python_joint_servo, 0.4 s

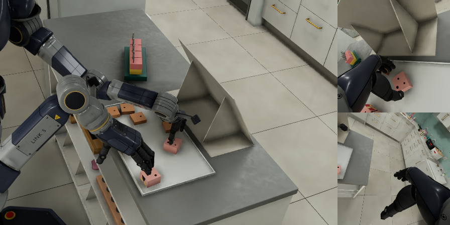R joints 71 90 -47 97 80 -98 20, 468 -364 361, 0 0 -100, 100 0 0, 96, tips 15 -12 123, 21 106 124, 4 106 125, -13 107 122, -28 104 102. L joints -20 61 -18 40 -21 -102 91, 629 69 77, -1 0 -100, -40 -92 0, 66, tips 15 -6 124, 21 -87 126, 4 -87 125, -13 -88 122, -28 -88 109. Torso joints 612. Base. Camera 505 -1142 1151, 6 78 -63, 100 0 9
right.servo_j([1.241, 1.570, -0.824, 1.685, 1.388, -1.716, 0.354])
right.gripper.move(0.096)
right.move_thumb(0.015, -0.012, 0.123)
right.move_index(0.021, 0.106, 0.124)
right.move_middle(0.004, 0.106, 0.125)
right.move_ring(-0.013, 0.107, 0.122)
right.move_little(-0.028, 0.104, 0.102)
left.servo_j([-0.345, 1.065, -0.319, 0.691, -0.372, -1.779, 1.584])
left.gripper.move(0.066)
left.move_thumb(0.015, -0.006, 0.124)
left.move_index(0.021, -0.087, 0.126)
left.move_middle(0.004, -0.087, 0.125)
left.move_ring(-0.013, -0.088, 0.122)
left.move_little(-0.028, -0.088, 0.109)
torso.move(0.612)
base.move(0.000, 0.000, 0.000)

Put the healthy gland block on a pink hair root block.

left.servo_j([-0.341, 1.060, -0.319, 0.696, -0.372, -1.779, 1.581])
left.move_index(0.021, -0.088, 0.126)
left.move_ring(-0.013, -0.087, 0.122)
left.move_little(-0.028, -0.090, 0.109)
